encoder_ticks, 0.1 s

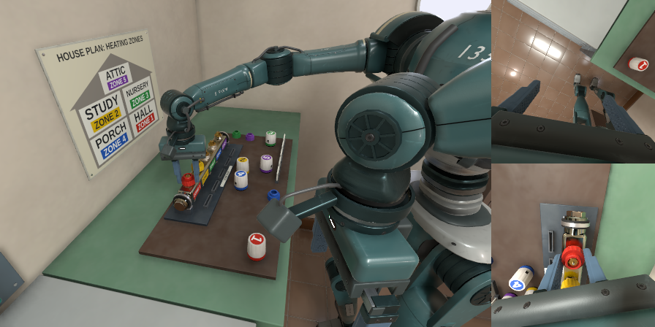R joints 82 16 -93 50 -92 81 123, 606 -144 103, 0 0 -100, 100 2 0, 36. L joints -32 130 28 123 -67 64 -132, 370 270 236, 0 0 -100, 0 -100 0, 110. Torso joints 490. Base. Camera 488 437 520, -6 -84 -54, -100 7 0
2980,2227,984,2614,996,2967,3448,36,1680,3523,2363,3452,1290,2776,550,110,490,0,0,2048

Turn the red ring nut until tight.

2980,2227,985,2613,996,2967,3480,0,1680,3523,2363,3452,1290,2776,550,110,490,0,0,2048
